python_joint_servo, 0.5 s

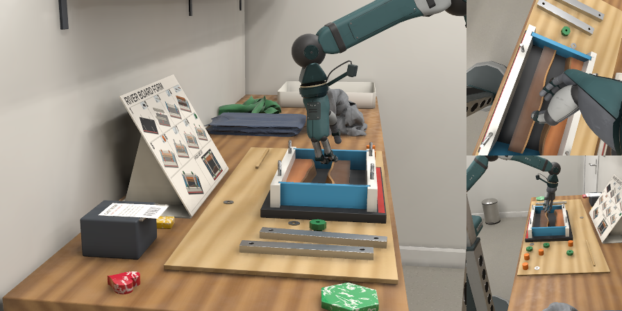R joints 77 36 80 73 -55, 158 -490 123, -58 34 -74, 72 -21 -66, 37, tips 15 21 124, 21 73 125, 4 73 125. Torso joints 595. Base. Camera 1685 -432 462, -96 -19 -23, -19 98 -1
arm.servo_j([1.335, 0.629, 1.392, 1.271, -0.951])
arm.gripper.move(0.037)
arm.move_thumb(0.015, 0.021, 0.124)
arm.move_index(0.021, 0.073, 0.125)
arm.move_middle(0.004, 0.073, 0.125)
torso.move(0.595)
base.move(0.000, 0.000, 0.000)

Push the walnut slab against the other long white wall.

arm.servo_j([1.375, 0.546, 1.505, 1.089, -0.365])
arm.move_thumb(0.015, 0.020, 0.124)
